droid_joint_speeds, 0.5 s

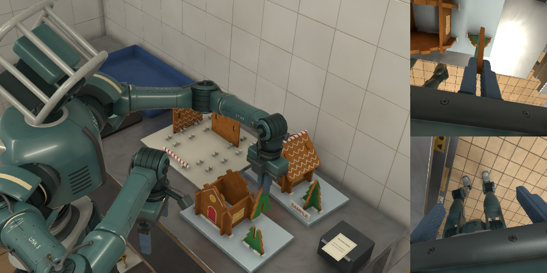R joints 104 38 -83 123 -72 97 -93, 336 -108 1170, 0 0 -100, 0 -100 0, 110. L joints 85 28 -71 74 -99 104 99, 555 170 1112, 0 -1 -100, 82 -57 0, 8. Torso joints 495. Base. Camera 634 -852 2061, -19 77 -61, 97 26 2

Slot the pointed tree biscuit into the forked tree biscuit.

[0.00, 0.00, 0.00, 0.00, 0.00, 0.00, 0.00, 0.00, -0.10, -0.04, -0.04, 0.05, -0.05, -0.10, 0.12, 0.93, 0.000, 0.000, 0.000, 0.000]
